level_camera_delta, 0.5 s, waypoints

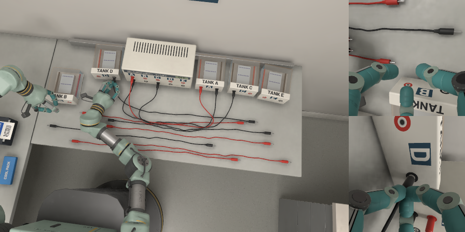R -296 1195 464, 27 38 88, 63 -76 14, 0, tips 0 -9 144, 4 3 144, -9 4 145. L -526 1111 323, 28 94 -20, -89 17 -42, 26, tips 0 21 147, 17 -10 147, -18 -11 147. Base. Camera 1242, 0 97 25, 100 0 0

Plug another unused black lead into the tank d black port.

R505500507501501500516t500518489i477487481m524487481 L500501501500500500501t500501500i500500500m500500500 B500500500
